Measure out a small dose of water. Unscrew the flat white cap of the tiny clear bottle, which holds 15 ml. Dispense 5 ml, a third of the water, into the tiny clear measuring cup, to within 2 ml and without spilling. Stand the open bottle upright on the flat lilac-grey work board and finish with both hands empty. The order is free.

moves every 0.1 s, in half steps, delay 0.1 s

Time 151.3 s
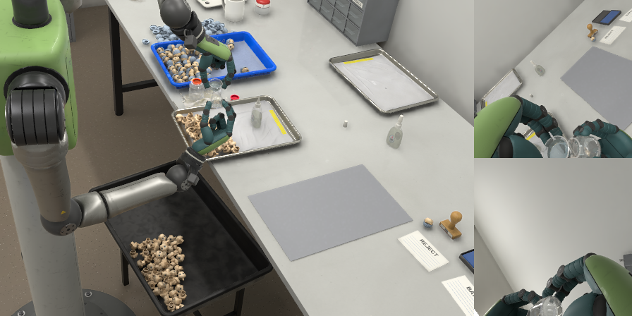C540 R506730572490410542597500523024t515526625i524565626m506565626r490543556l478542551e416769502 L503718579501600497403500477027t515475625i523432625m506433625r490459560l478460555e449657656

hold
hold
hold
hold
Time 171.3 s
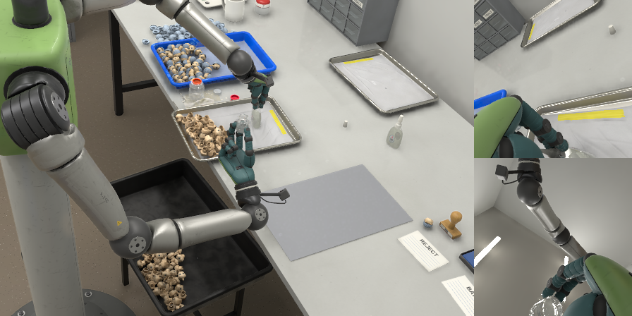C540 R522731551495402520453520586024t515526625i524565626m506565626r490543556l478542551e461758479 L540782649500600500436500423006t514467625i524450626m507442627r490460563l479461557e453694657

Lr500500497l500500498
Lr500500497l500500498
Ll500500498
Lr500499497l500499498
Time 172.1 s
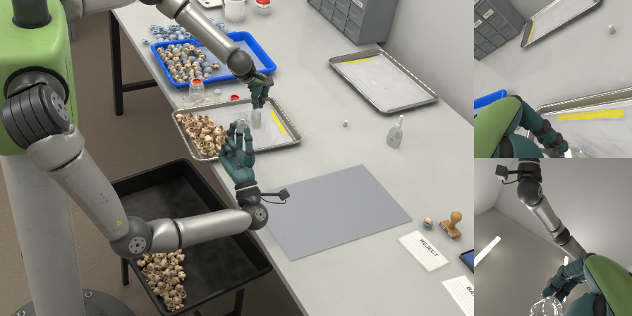C540 R522731551495402520453520586024t515526625i524565626m506565626r490543556l478542551e461758479 L540782649500600500436500423004t514465625i524451625m506442627r491459557l479460552e452693657

L495442521i498505498
L488438542r500499499l500499499
L479460570e463472536
L474484594r500499499e455484537
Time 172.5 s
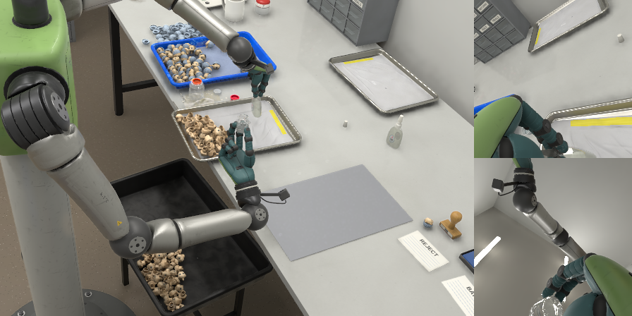C540 R522731551495402520453520586024t515526625i524565626m506565626r490543556l478542551e461758479 L538771655500600500436500423003t515465625i524451625m506442627r490458556l478458551e446687663

L470496604e454494536
L468498603e456498532
L470498604e457500527
L471504600e464504521
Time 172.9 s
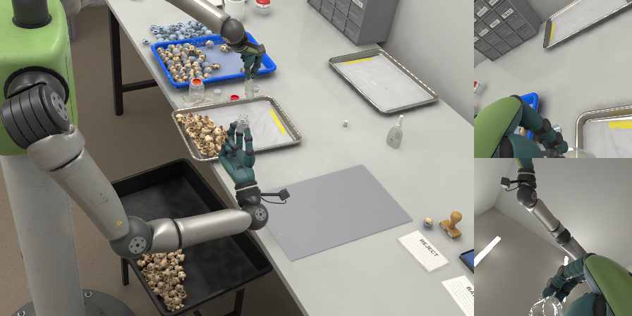C540 R522731551495402520453520586024t515526625i524565626m506565626r490543556l478542551e461758479 L532769677500600500436500423003t515465625i524451625m506442626r490457556l478458551e437686670

L473522590e477514514
L480540572e490522504
L488552539
L497550508
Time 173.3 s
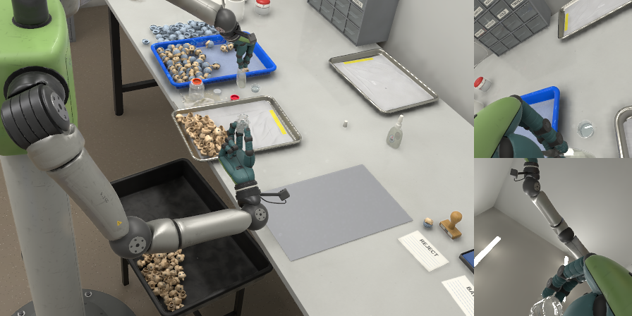C540 R522731551495402520453520586024t515526625i524565626m506565626r490543556l478542551e461758479 L527776695500600500436500423003t515465625i524451625m506442626r490457556l478458551e434690672

L500538500
L500522500
L500510500
hold
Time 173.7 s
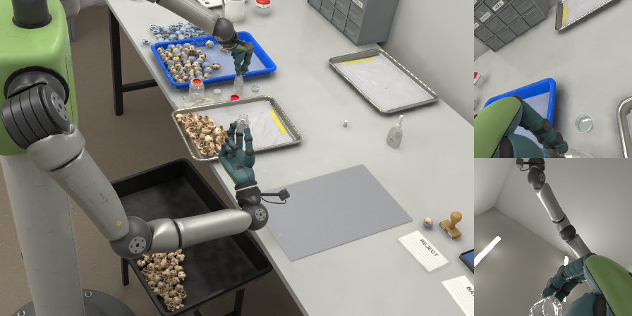C540 R522731551495402520453520586024t515526625i524565626m506565626r490543556l478542551e461758479 L526783695500600500436500423003t515465625i524451625m506442626r490457556l478458551e435693671

hold
hold
hold
hold
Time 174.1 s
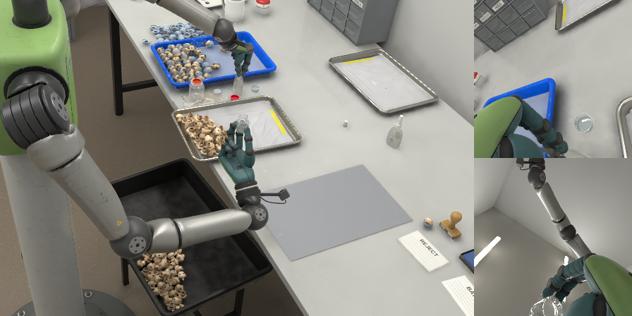C540 R522731551495402520453520586024t515526625i524565626m506565626r490543556l478542551e461758479 L527783695500600500436500423003t515465625i524452625m506442626r490457556l478458551e435693671

hold
hold
hold
hold
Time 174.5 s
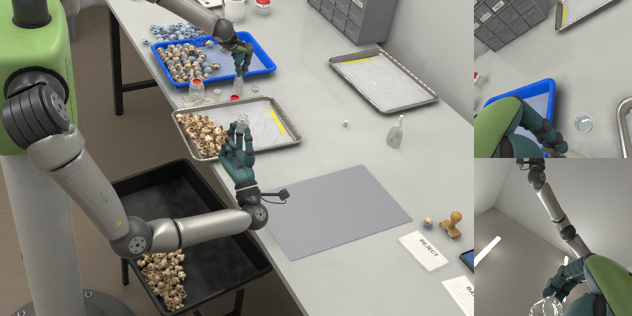C540 R522731551495402520453520586024t515526625i524565626m506565626r490543556l478542551e461758479 L527783695500600500436500423003t516465625i524451625m506443626r490457556l478458551e435693671

hold
Lt500489497i499504499
Lt499496498i500497500m500500498r500500503l500501501
Lt499506499i501487501m500493499r500501504l501502505
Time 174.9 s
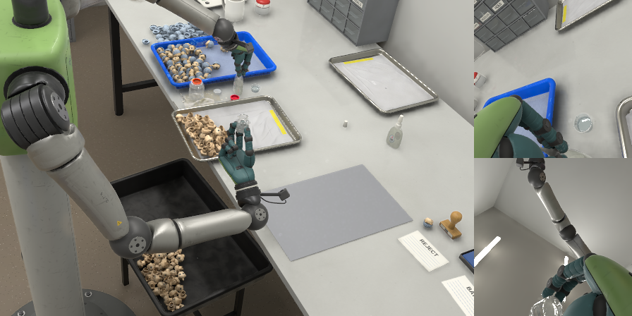C540 R522731551495402520453520586024t515526625i524565626m506565626r490543556l478542551e461758479 L527783695500600500436500423003t517465625i524450626m506443626r490457556l478458551e435693671

Lt498510499i500486499m500489499r500502508l501502508
Lt498511500i500483500m500491500r500501504l501502507
Lt499507500i499489499
Lt500502500r500500502
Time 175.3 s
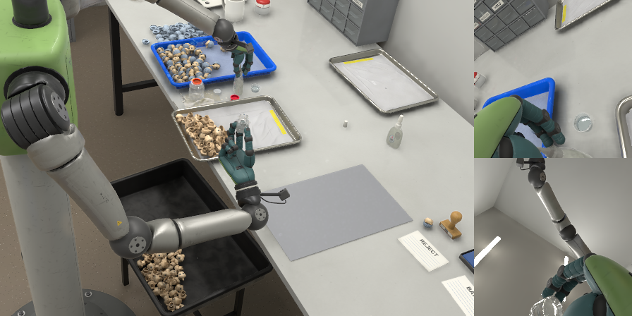C540 R522731551495402520453520586024t515526625i524565626m506565626r490543556l478542551e461758479 L527783695500600500436500423026t515474624i524435626m506432625r490459563l479461558e435694671

Li500498500m501500500l500500501
Lm500501500
Lr500500502
hold
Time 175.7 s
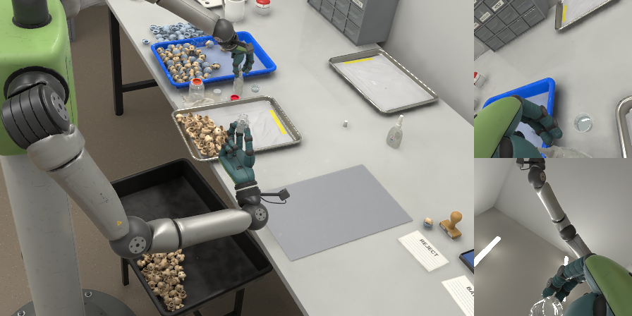C540 R522731551495402520453520586024t515526625i524565626m506565626r490543556l478542551e461758479 L527783695500600500436500423028t515475624i524431626m506432625r490459564l478461560e435694671

Lr500501501
hold
L500486500t500505500i500496500m500495500
L500454500t500510500i500490500m500489500
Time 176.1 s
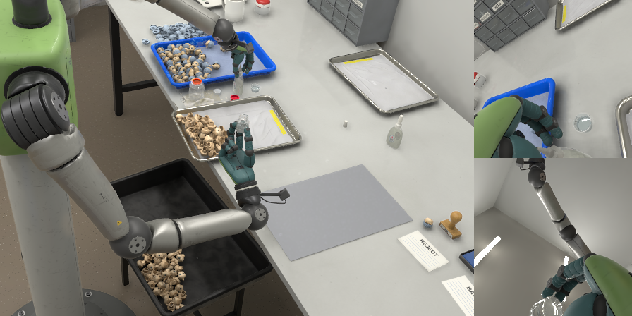C540 R522731551495402520453520586024t515526625i524565626m506565626r490543556l478542551e461758479 L527783695500600500436500423028t515475624i524431626m506432625r490460566l478461560e435693671

L500424492499500499500t500511500i500489500m500488500
L498410472494502497500m500492500e468450519
L495410446489504494500e464450521
L492428419486508491500
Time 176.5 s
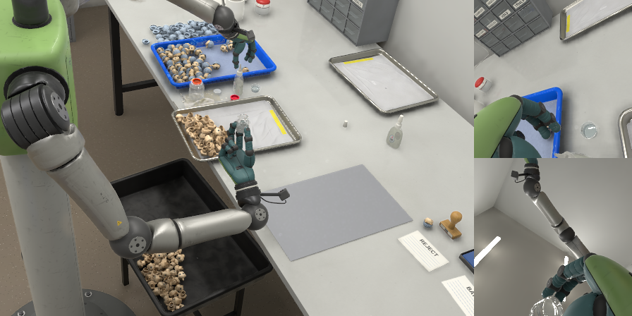C540 R522731551495402520453520586024t515526625i524565626m506565626r490543556l478542551e461758479 L527766691502600497435500424051t515486624i524420626m506420625r490460566l479461560e428684675

L488446401482510490500
L487456394480510488500
L489458394480510488500e473488509
L489460391479510487500e480488508
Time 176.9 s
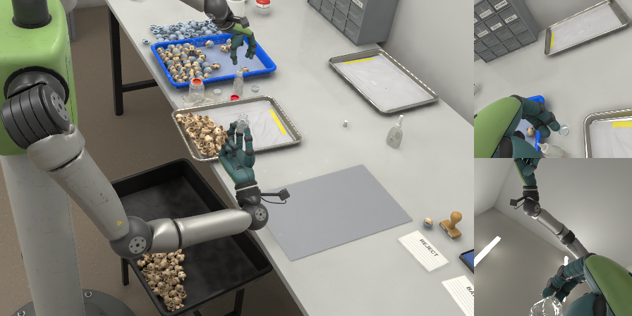C540 R522731551495402520453520586024t515526625i524565626m506565626r490543556l478542551e461758479 L524755672509599486431496428052t515486624i524420626m506420625r490460566l479461560e422681678

L489460391479510487500e483492505
L489460391479510487500e489496503
L491460392480510488500e496496501
L491460392482510487500e500496500
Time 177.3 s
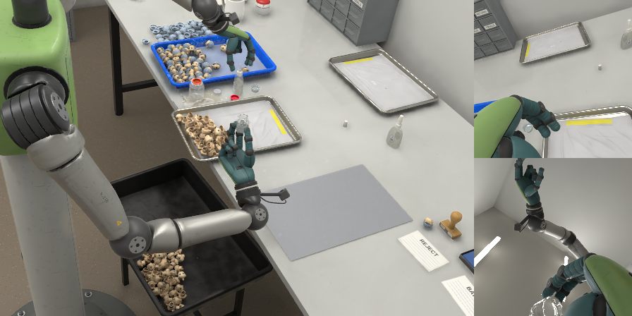C540 R522731551495402520453520586024t515526625i524565626m506565626r490543556l478542551e461758479 L522745645518593469424493435052t515486624i524420626m506420625r490460566l479461560e418679679

L491460392480510485500e504498499
L491460392479510487500e510500496
L489460391480510488500e516500493
L489460394480510488500e521500493
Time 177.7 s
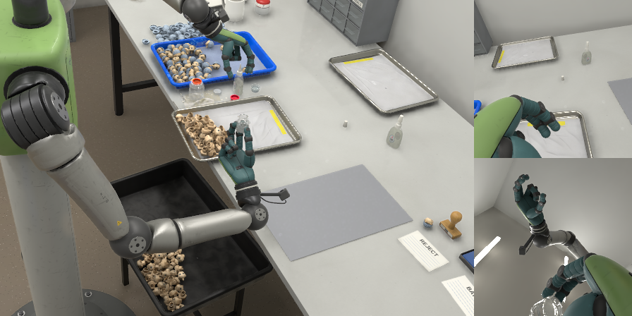C540 R522731551495402520453520586024t515526625i524565626m506565626r490543556l478542551e461758479 L520736620524586455419492442052t515486624i524420626m506420625r490460566l479461560e420679678

L489460394479510487500e526502489
L489460391479510487500e533504488
L491462392482510487500e540508484
L492466391480510485500e546512478
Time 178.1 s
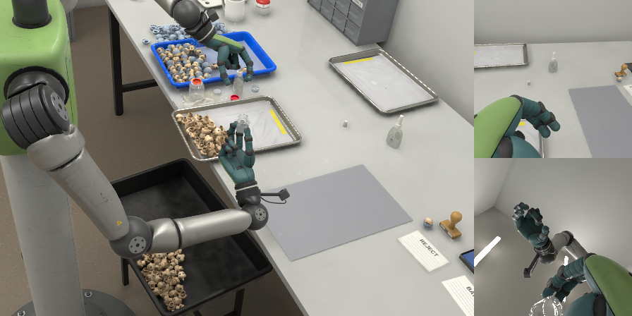C540 R522731551495402520453520586024t515526625i524565626m506565626r490543556l478542551e461758479 L518727596528576441414492449052t515486624i524420626m506420625r490460566l479461560e427679675

L495470388479510487500e551518476
L499478387478512485500e556528469
L503488397480510485500e556536466
L505498415483508488500e547538468
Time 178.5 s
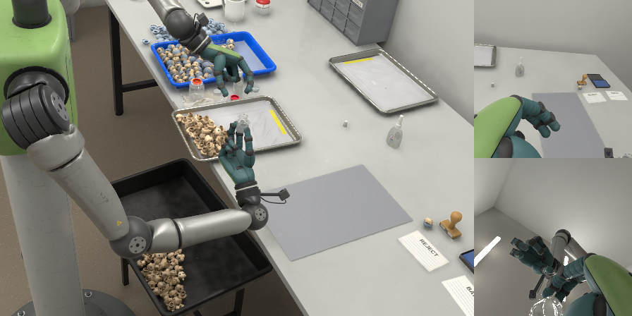C540 R522731551495402520453520586024t515526625i524565626m506565626r490543556l478542551e461758479 L517720572530563429410495457052t515486624i524420626m506420625r490460566l479461560e439685669

L504500441486506491500e532532475
L503500472
L502500493
hold
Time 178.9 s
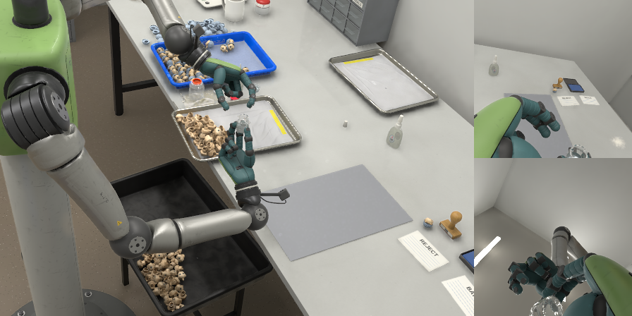C540 R522731551495402520453520586024t515526625i524565626m506565626r490543556l478542551e461758479 L518720561531556423408496460052t515486624i524420626m506420625r490460566l479461560e444689665

hold
L504510490
L509520478
L511526468
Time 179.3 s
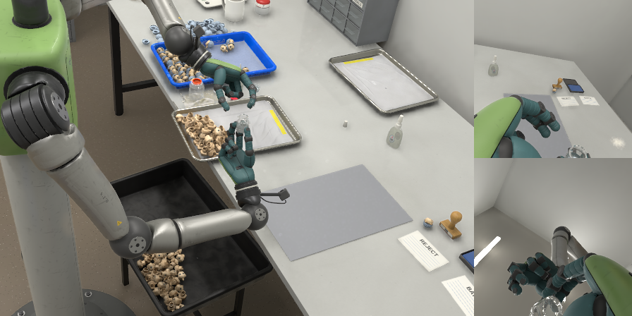C540 R522731551495402520453520586024t515526625i524565626m506565626r490543556l478542551e461758479 L518721560531556423408496460052t515486624i524420626m506420625r490460566l479461560e446691664

L512526466
L512526466
L512522472e522514476
L505514485
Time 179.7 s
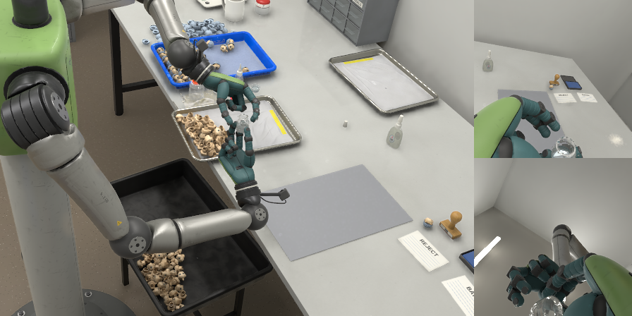C540 R522731551495402520453520586024t515526625i524565626m506565626r490543556l478542551e461758479 L521727552531556423408496460052t515486624i524420626m506420625r490460566l479461560e451696658

hold
L500500500
hold
Lt500496500i500503500m500503500
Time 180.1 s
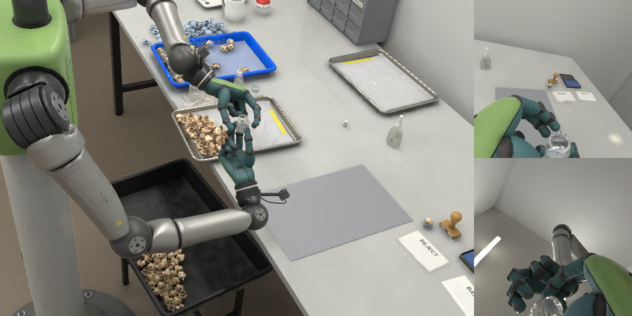C540 R522731551495402520453520586024t515526625i524565626m506565626r490543556l478542551e461758479 L521728551531556423408496460052t515486624i524420626m506420625r490460566l479461560e452696657

Lt500494500i500505500m500505500
Li500505500m500505500
Lt500496500i500506500m500505500
Lt500496500i500506500m500505500
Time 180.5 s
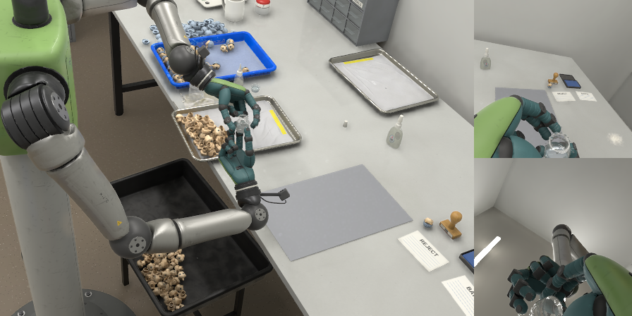C540 R522731551495402520453520586024t515526625i524565626m506565626r490543556l478542551e461758479 L521728551531556423408496460042t515481624i524425626m506424625r490460566l479461560e452696657

Li500506500m500505500
Lt500497500i500506500m500505500
Lt500496500i500506500m500505500
Li500506500m500505500
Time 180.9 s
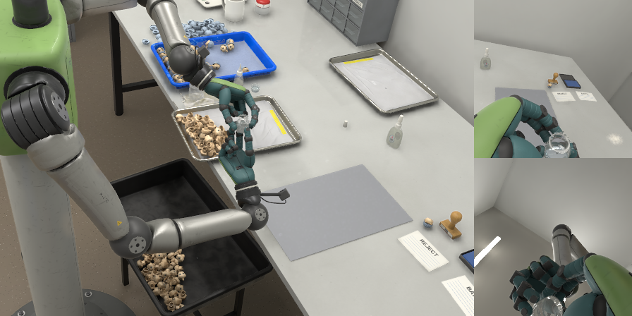C540 R522731551495402520453520586024t515526625i524565626m506565626r490543556l478542551e461758479 L521728551531556423408496460032t515478624i524432626m506430625r490460566l479461560e452696657

Lt500496500i500506500m500505500
Lt499500500i500502499m500501500
Lt500493499i499504499m500503499l500500499
Lt501486497i499507498m500505498r500500497l501500497
